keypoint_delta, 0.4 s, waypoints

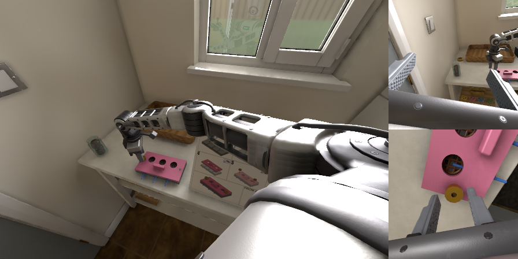R -251 505 377, 0 100 0, 27 0 -96, 42. L -518 151 -91, 6 7 100, 93 35 -8, 110. Base. Head -36 42. Camera 574, 0 67 74, 100 0 0

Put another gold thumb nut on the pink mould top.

R607460568542495515551495518 L500500500 B500500500
